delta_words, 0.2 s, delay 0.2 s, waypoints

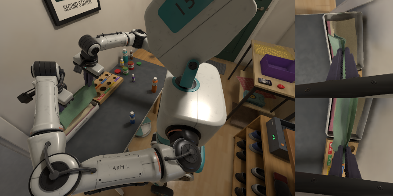R -298 507 536, -33 93 15, -86 -36 37, 7. L -378 507 365, -33 93 15, -86 -36 37, 7. Base. Camera 728, 4 75 66, 100 -5 0

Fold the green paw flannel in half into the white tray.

R left 50 near 10 tipaway 2 cw 2 tipleft 5 close 1 L left 50 tipaway 2 cw 2 tipleft 4 close 1 B500500500
